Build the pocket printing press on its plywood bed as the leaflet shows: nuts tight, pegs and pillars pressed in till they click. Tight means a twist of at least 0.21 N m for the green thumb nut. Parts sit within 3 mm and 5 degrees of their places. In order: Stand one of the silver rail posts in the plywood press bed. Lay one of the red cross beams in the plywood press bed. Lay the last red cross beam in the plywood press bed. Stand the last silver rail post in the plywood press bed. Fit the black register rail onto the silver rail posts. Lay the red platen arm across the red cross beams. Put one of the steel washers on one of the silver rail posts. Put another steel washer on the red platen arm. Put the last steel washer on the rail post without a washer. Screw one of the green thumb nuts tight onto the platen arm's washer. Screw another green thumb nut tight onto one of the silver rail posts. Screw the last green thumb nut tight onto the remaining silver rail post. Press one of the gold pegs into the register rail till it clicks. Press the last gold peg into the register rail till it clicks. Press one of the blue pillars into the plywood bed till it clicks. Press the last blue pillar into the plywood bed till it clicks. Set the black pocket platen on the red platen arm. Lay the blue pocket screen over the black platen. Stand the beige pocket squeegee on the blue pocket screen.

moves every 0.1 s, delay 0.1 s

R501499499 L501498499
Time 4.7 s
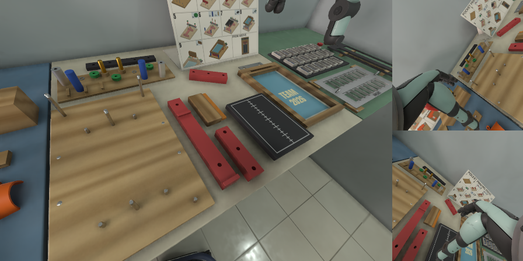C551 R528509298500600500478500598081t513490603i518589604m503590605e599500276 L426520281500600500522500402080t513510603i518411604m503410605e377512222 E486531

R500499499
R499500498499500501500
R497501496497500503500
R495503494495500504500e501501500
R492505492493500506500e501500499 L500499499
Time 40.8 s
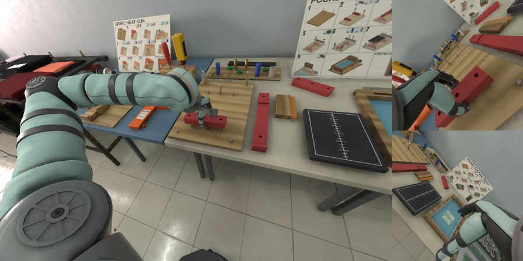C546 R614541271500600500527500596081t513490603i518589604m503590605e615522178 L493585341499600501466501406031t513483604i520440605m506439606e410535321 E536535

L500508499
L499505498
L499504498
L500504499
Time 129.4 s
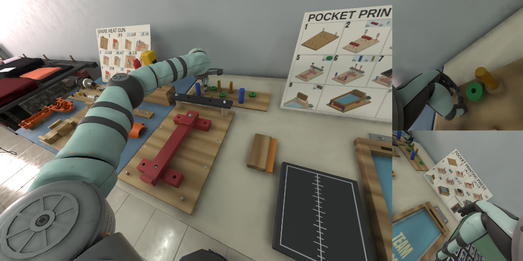C546 R614542271500600500527500596081t513490603i518589604m503590605e615522179 L496599411500600501499501400004t514473591i515449592m506464562e445545333 E536535

Lm500500497
L499501498t500498499i500503499
L499498498m500500497
L499494499m500500497
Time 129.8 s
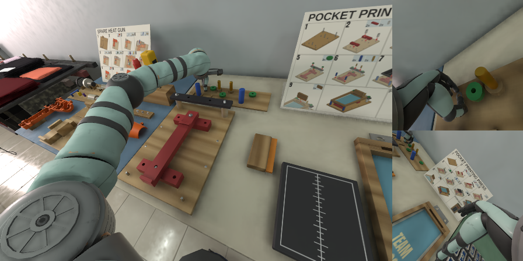C546 R614542271500600500527500596081t513490603i518589604m503590605e615522179 L496599411500600500499500400004t514474590i515449591m506463560e445545333 E536535

L499490499
L499488498t501497499m500500498
L499488498t501498500i500502500
L499490498
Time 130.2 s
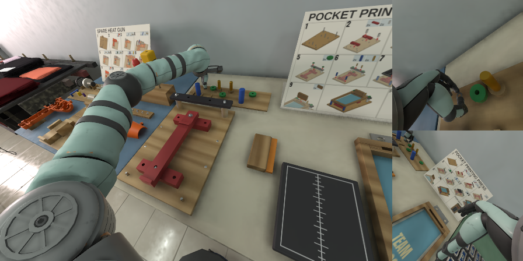C546 R614541271500600500527500596081t513490603i518589604m503590605e615522178 L496596411500600500499500400005t514474590i515450591m506463557e444544332 E536535

L500493499t500497499
L500496499m500500501
hold
hold
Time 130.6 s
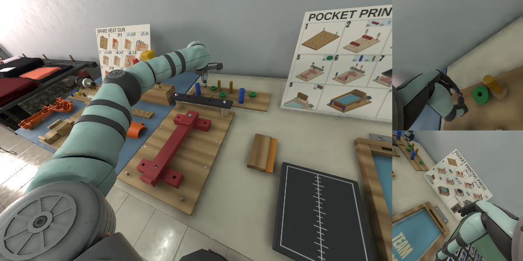C546 R614541271500600500527500596081t513490603i518589604m503590605e615522178 L496593411500600500499500400004t515474590i515450592m506463556e444543332 E536535

L500487495
L502477489
L506474476
L510475464
